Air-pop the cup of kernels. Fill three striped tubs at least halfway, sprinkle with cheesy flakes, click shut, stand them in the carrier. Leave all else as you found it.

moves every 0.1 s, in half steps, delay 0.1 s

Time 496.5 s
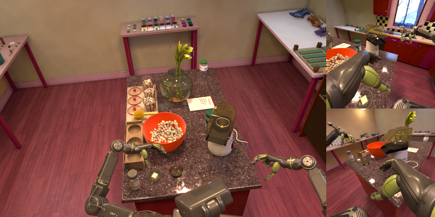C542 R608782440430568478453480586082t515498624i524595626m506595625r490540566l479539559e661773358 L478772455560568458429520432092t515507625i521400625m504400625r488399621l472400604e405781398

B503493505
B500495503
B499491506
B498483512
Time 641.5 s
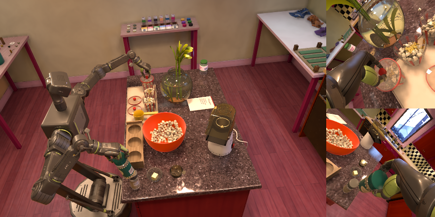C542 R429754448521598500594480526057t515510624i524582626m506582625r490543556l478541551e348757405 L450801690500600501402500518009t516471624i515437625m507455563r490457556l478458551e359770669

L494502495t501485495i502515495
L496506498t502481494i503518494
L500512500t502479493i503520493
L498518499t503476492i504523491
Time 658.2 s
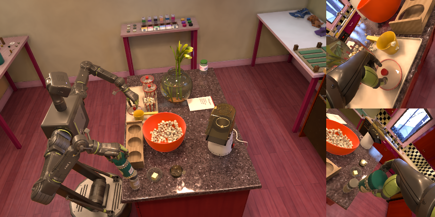C542 R429754448521598500594480526057t515510624i523582626m506582626r490543556l478541551e348757405 L423827626500600500414500550022t515479624i515427625m506457574r490460566l479461559e338760672

L500516500
hold
L498500499
hold
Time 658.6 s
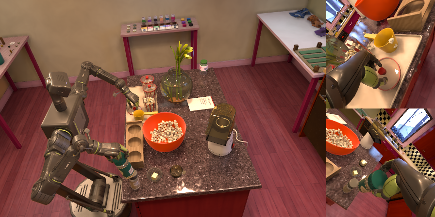C542 R429754448521598500594480526057t515510624i523582626m506582626r490543556l478541551e348757405 L423830626500600500414500550022t515479624i515427625m506457574r490460566l479461559e339761672

hold
Lt500495500i500510500
hold
Lt500495500i500505500
Lt500496500i500503500
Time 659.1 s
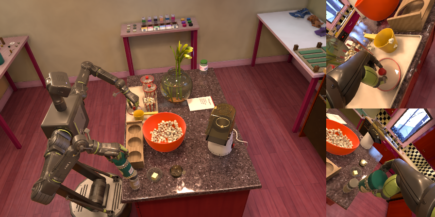C542 R429754448521598500594480526057t515510624i523582626m506582626r490543556l478541551e348757405 L423830626500600500414500550014t515475624i515435626m506457574r490460566l479461559e339760672

Lt500496500i500502500
Lt500496500
Lt501488497i502513496m500500499r500500499
Lt502474491i504527489m500500497r500500497l500500497
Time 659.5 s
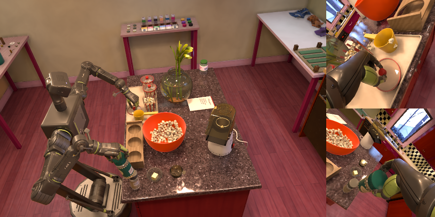C542 R429754448521598500594480526057t515510624i523582626m506582626r490543556l478541551e348757405 L423830626500600500414500550011t515472625i515436626m506456574r490460566l479461559e339760672

Lt503470488i505530486
Lt503475490i500526488m500500497r500500497
Lt509469486i495530484m500500497r500500497l501499498
Lt513470487i501530485m500500497r500500497l501499498
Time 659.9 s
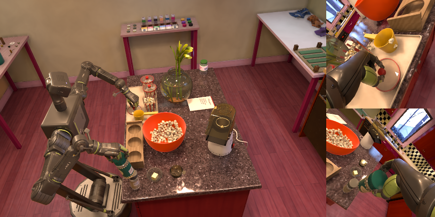C542 R429754448521598500594480526057t515510624i523582626m506582626r490543556l478541551e348757405 L423830626500600500414500550007t509470623i520439625m506456571r490460563l479461556e339760672

Lt512474490i501525489m500500497r500500497l501499498
Rt501534493i499483498 L500492500t511480494i501518493m500500497r500500497l500500498
L500476500t506485496i501513496m500500497l500500498
L500450500t503489497i500510497m500500497r500499498l500500498
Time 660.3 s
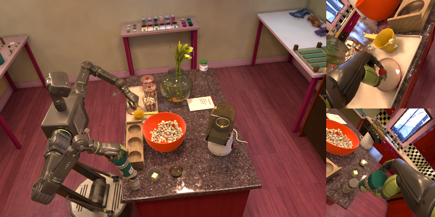C542 R429754448521598500594480526057t515510624i524582626m506582626r490543556l478541551e348757405 L423829626500600500414500550009t518471624i516438625m506456567r491460559l479460554e339760672

L498422499t500491498i501507498m500500497l500499498
L498404499499500497500t499492498i501507498m500499498r499499499e483492499
Rt502533493i498484498 L500396500t499491498i501508498r499499499
L513400501t499487497i502512497r499499499
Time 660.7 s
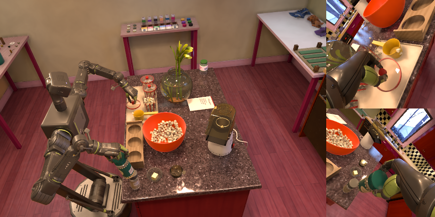C542 R429754448521598500594480526057t514510624i524582626m506582626r490543556l478541551e348757405 L423812626501600500414501550010t518472624i515437625m506456563r490459557l479459552e335758672

L532416502499500502500t500484496i502515495r500499499
Rt502532494 L557438500t500485496r500498499
L581466502t500488497i502513496
L594490501t500489497i502511497
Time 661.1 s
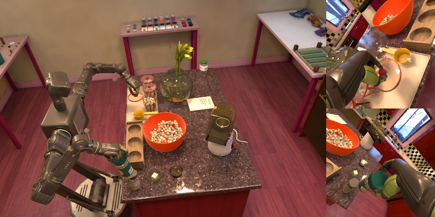C542 R429754448521598500594479526057t514510624i524582626m506582626r490543556l478541551e348757405 L433796626500600500414501550009t517471624i515438625m506455563r490458556l479459551e344763672

L598506503t499490497i501510497
L585508501t499491498i501509497
Rt503533493 L559506501t499492498
L533502500t500492498
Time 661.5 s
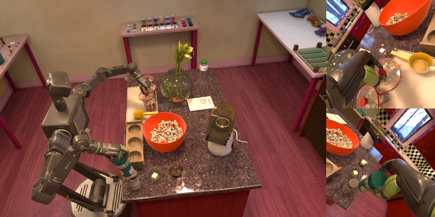C542 R430754448521598500594480526057t514510624i524582626m506582626r490543556l478541551e348757405 L453797627500600500414500551010t516472624i515437625m506455563r490457556l479459551e365773667

L511500501t501489497i502511497
Lt501485496i502514496
L497498501t501484495i502515495
Lt501485496
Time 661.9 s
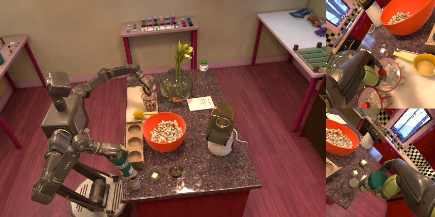C542 R429754448521598500594479526057t515510624i524582626m506582626r490543556l478541551e348757405 L455797627500600500414500551010t516471624i515438625m506455563r490457556l479459551e369775666

Lt501486496i502514495
L500500500t501487497i502513496
L502504496
L502510495
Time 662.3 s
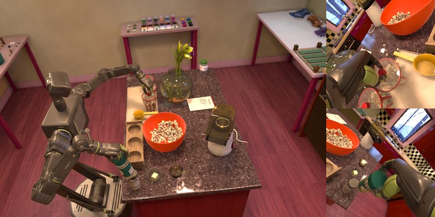C542 R430754448521598500594480526057t515510624i524582626m506582626r490543556l478541551e348757405 L456798627501600500414500550010t516472624i515438625m506455563r490457556l479459551e369775665

L502512496
L498510499t501488497i502511497
L498508499t501489497
Rt504533493 L497506501t501490497i502510497
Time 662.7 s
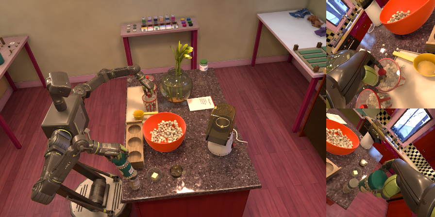C542 R429754448521598500594480526057t515510624i524582626m506582626r490543556l478541551e348757405 L456800626501600500414500551010t516471624i515437625m506455563r490457556l479459551e370776665

L501506503t500491498i501509497
L499504502t500492498
L495504498t500490497i501511497
L493504497t501486496i502513496
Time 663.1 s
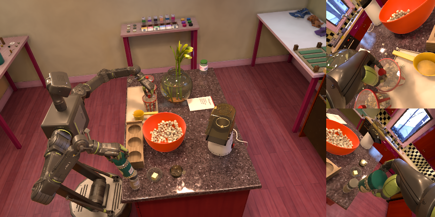C542 R429754448521598500594480526057t516510624i524582626m506582626r490543556l478541551e348757405 L456802626500600500414500551010t516472624i515438625m506455563r490457556l479459551e369776665

L497506501t501483495i502516495
L499510502t502483495i503517494
L499518502
L499526502
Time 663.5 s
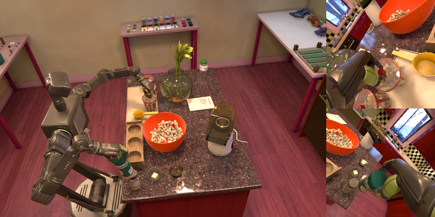C542 R429754448521598500594479526057t516510624i524582626m506582626r490543556l478541551e348757405 L456802626501600500414501550009t515471624i515438625m506455563r490457556l479459551e369776666

L499536502t502481495i503518494
L499542502t502479493i504521492
L498542504t502477492i504523491
L501542503i503523491
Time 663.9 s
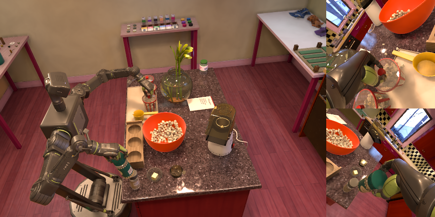C542 R428754447522598500594479526057t516510624i524582626m506582626r490543556l478541551e348757405 L456803626503600500413502550009t515470624i517438625m506455563r490457556l479459551e368777666

hold
Lt503476493i504523491
Rt501533493 L501530503t504467486i506532484
L501510503t505461482i508538479
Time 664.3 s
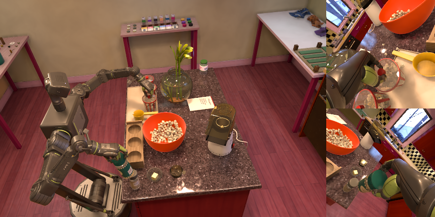C542 R428754447521598500594479526057t516510624i524582626m506582626r490543556l478541551e348757405 L456803626503600500413502550008t516470623i517438625m506455563r490457556l479459551e368777666

L500496500t504462482i505537479
L499496502i506536480e499492502
L497496501t505465485i506533483m500499499
Lt503473490i504527488r500499499l500499499
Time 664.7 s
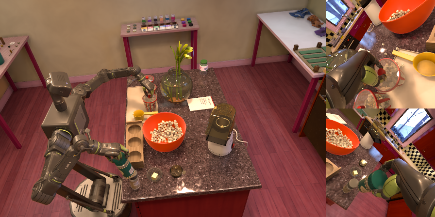C542 R430754448521598500594480526057t515510624i524582626m506582626r490543556l478541551e348757405 L457803626500600500414500550008t515470624i516439625m506455563r490457556l479459551e369776665

Lt503481494i503519493m500499498
Lt502488497i501512496m500500499
Lt502489497i500511496
Li501511497m500500501
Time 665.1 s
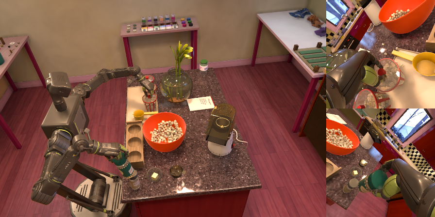C542 R429754448521598500594480526057t515510624i524582626m506582626r490543556l478541551e348757405 L456802626501600500414500551010t515471624i516438625m506454561r490456555l478458550e369776666

Lt502487497i502512497
Lt501484496i502515495m500500501
E496501
E481505
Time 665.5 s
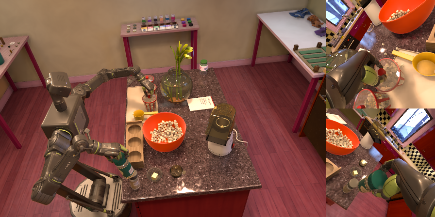C542 R429754448521598500594480526057t515510624i524582626m506582626r490543556l478541551e348757405 L456802626501600500414500550010t515471624i516438625m506454562r490456555l478458550e369776666

E463509
E455511
E466509
hold
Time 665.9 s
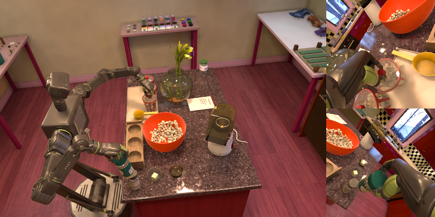C542 R429754448521598500594480526057t515510624i524582626m506582626r490543556l478541551e348757405 L456802626501600500414500550010t514471624i515438625m506455562r490456555l478458550e369776666

hold
hold
hold
hold
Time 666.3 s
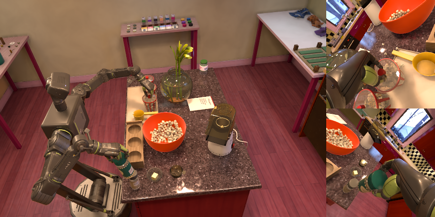C542 R429754448521598500594480526057t515510624i524582626m506582626r490543556l478541551e348757405 L456802626501600500414500550010t514471624i515438625m506455562r490456555l478458550e369776666

hold
L498494500
L497488497t501485496i502514496
L497472497
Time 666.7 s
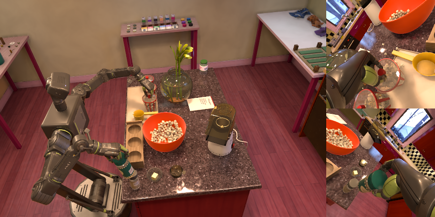C542 R429754448521598500594480526057t515510624i524582626m506582626r490543556l478541551e348757405 L456802626500600500414500550010t514471624i515438625m506455562r490456555l478458550e369776666

L495456495t501486496i502513496
L496432493t501488497
L496412491t501489497i502512496
L496398493
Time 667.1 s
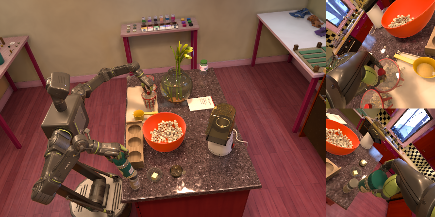C542 R429754448521598500594480526057t515510624i524582626m506582626r490543556l478541551e348757405 L456791625501600500414500551010t514471624i515438626m506455562r490456555l478458550e371774665

L492396490t501489497i502511496
L487408476498502500500
L482428458498504500500t501488497i502512496
L471454435500506502500t502486496i502513496
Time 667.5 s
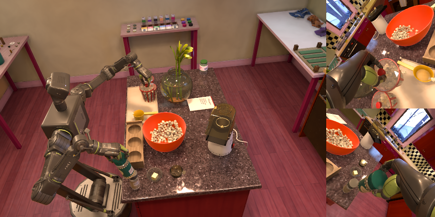C542 R430754448521598500594480526057t515510624i524582626m506582626r490543556l478541551e348757405 L454771621501600499414501551010t514471624i516438625m506454562r490456555l478458550e379768661

L463474417500506502500t502485495i502515495e522486487
L460484405500508500500t502483495i502517494e520488486
L457486401500508500500t502480494i503520493
L456488403500508500500t503476491i504524490r500501500
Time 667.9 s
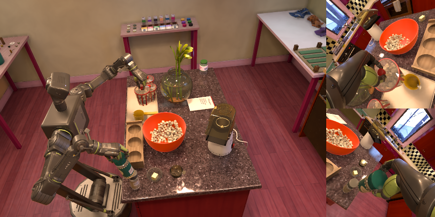C542 R429754448521598500594480526057t515510624i524582626m506582626r490543556l478541551e348757405 L447765602500600500417500556009t514471624i515438625m506454562r490456555l478458550e384765658

L458490403500508500500t504473490i505527488
L458488403500508500500t504470488i505529486
L458488403498508500500t504468487i506531485
L460488404498510501500t505469487
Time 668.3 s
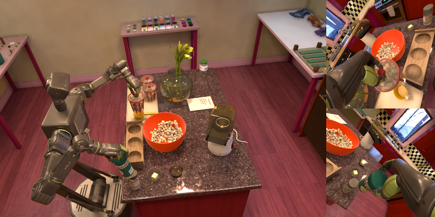C542 R430754448521598500594480526057t515510624i524582626m506582626r490543556l478541551e348757405 L438763581501600500420500560008t513470624i517439625m506454562r490457555l478458550e393763651

L464490403500510502500t506470488i504530486
L473492401500510500500t507472489i504528487
L486494398498510500500t507473490i504526489
L497496396498510500500t507475491i504524490
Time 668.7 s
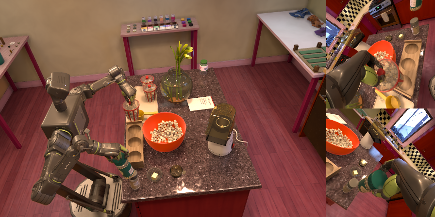C542 R429754448521598500594480526057t515510624i524582626m506582626r490543556l478541551e348757405 L431762559500600500425500566008t512470624i516439625m506454563r490457555l478458550e403759639

L503498396500510500500t506477492i503523491
L505500396500512500500t505478492i503522491
L505500396498512500500t504478493i504521492e529484417
L505502398498510500500t504479493e522486421
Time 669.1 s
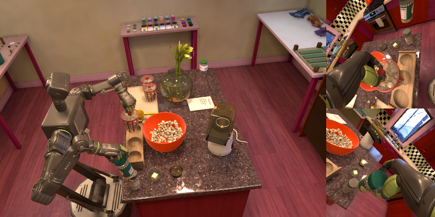C542 R430754447521598500594480526057t515510624i524582626m506582626r490543556l478541551e348757405 L432762535499600501431499572009t514470624i515438625m506454563r490457555l478458550e413755620

L503510404498510500500
L502530416498508500500
L503550429t503477492i503523491
L504570443t503475491i503525490
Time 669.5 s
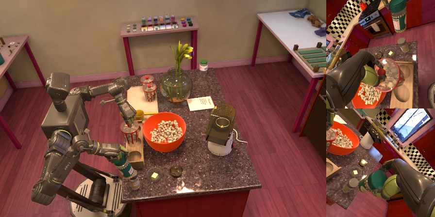C542 R429754447521598500594480526057t515510624i524582626m506582626r490543556l478541551e348757405 L433767515499600500436499576009t514470624i517438625m506454563r490457555l478458550e417754603

L501578453i503525489
L500574467t504475491
L499562477t505476491i502523490
L497540489
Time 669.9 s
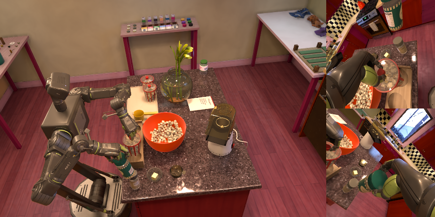C542 R430754447521598500594480526057t515510624i524582626m506582626r490543556l478541551e348757405 L434784505499600500436500576008t514470624i515439625m506454563r490457555l478458550e418762596

L496520499t504479493i504520492
L497506503t503477492i504522491
Lt502484495i502516494
Lt501490497i501510497r499499500
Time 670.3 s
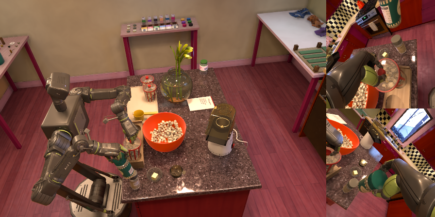C542 R429754448521598500594480526057t515510624i524582626m506582626r490543556l478541551e348757405 L434788504500600499436500576009t515470624i516438625m506454563r490457555l478458550e418766596

hold
Li502511497
Lt501488497i502512496
L497496503t501487497i502514496
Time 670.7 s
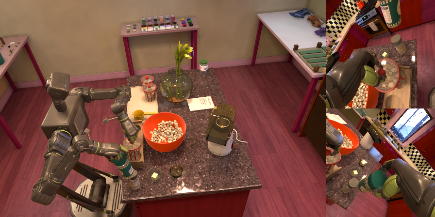C542 R429754447521598500594480526057t515510624i524582626m506582626r490543556l478541551e348757405 L434788504500600499436500576010t515471624i516438626m506454563r489457556l478458550e418766596

L497496505t501486496i502514495
Lt501485496
Lt501486496
hold
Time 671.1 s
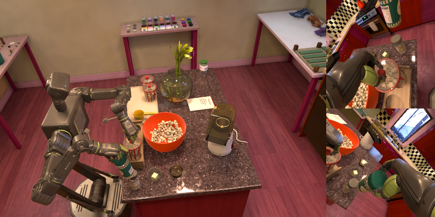C542 R429754447521598500594480526057t515510624i524582626m506582626r490543556l478541551e348757405 L434788504500600499436500576009t514471624i516438625m506454563r489457556l478458550e418766596

hold
Lt502484495i502514495
hold
Li502515495
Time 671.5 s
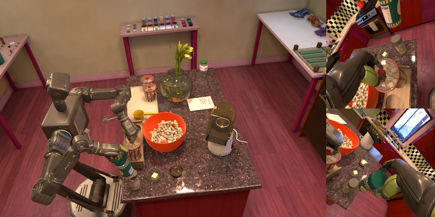C542 R429754447521598500594480526057t515510624i524582626m506582626r490543556l478541551e348757405 L434788504500600499436500576009t514471624i516438625m506454563r489457556l478458550e418766596

hold
hold
hold
hold
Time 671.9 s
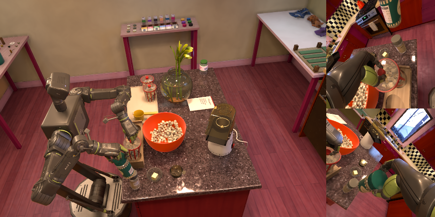C542 R429754447521598500594480526057t515510624i524582626m506582626r490543556l478541551e348757405 L434788504500600499436500576009t514470624i516438625m506454563r489457556l478458550e418766596

hold
L496504501
L494512500
L495520503
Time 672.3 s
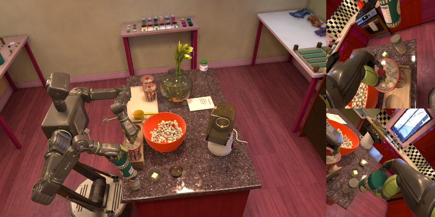C542 R429754447521598500594480526057t515510624i524582626m506582626r490543556l478541551e348757405 L434789504500600499436500576009t514470624i516438625m506454563r489457556l478458550e418767596

L497526503
L496530501
L496528501e499512504
L496526501
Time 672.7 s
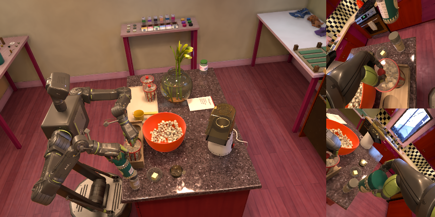C542 R429754447521598500594480526057t515510624i524582626m506582626r490543556l478541551e348757405 L433796504500600499436500577009t514470624i516438625m506454563r489457556l478458550e418770597

L495518503500500498500t502483495i502517494
L495510503t502485496i502515495
L498500501t501485496
hold
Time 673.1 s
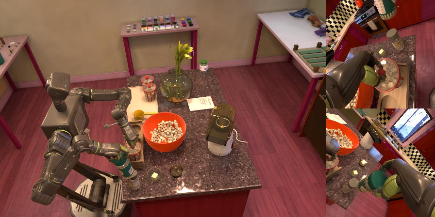C542 R429754447521598500594480526057t515510624i524582626m506582626r490543556l478541551e348757405 L433800504500600500436500577009t514471624i516438625m506454563r489457556l478458550e418772597

L498496501
hold
hold
L497500503
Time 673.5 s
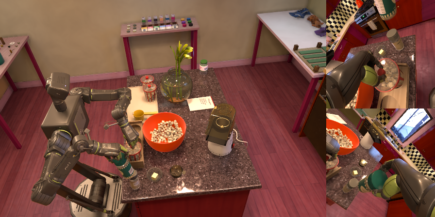C542 R429754447521598500594480526057t515510624i524582626m506582626r490543556l478541551e348757405 L433800504500600500436500577009t514470624i516438625m506454563r489457556l478458550e418772597

L497504503
L498508501t502486496i501514495
L498508501500500502500
L498506501
